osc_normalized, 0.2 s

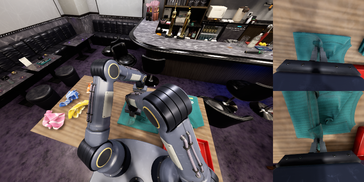R 338 115 166, 0 -1 -100, -1 -100 1, 8. L 535 113 166, 0 -1 -100, -1 -100 1, 8. Base. Camera 48 20 818, 63 16 -76, 25 -97 0

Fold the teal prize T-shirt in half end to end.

[-0.003, -0.039, -0.026, 0.035, -0.004, 0.000, 0.90, -0.003, -0.035, -0.027, 0.025, 0.003, 0.001, 0.91, 0.000, 0.000, 0.000]
